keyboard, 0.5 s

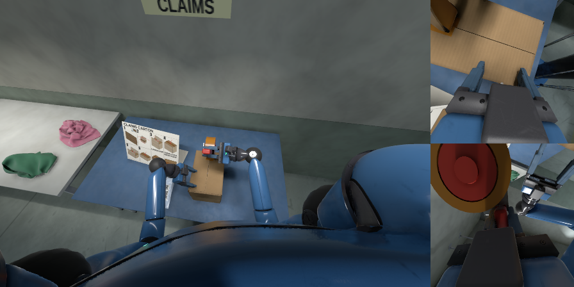R -47 599 358, -95 22 22, -9 50 -86, 26. L -120 769 286, 63 78 3, 3 1 -100, 75. Base. Head -12 56. Camera 980, 0 83 56, 100 0 0

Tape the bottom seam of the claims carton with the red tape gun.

R> x26 L> d3 w23 B -20 6 0.0
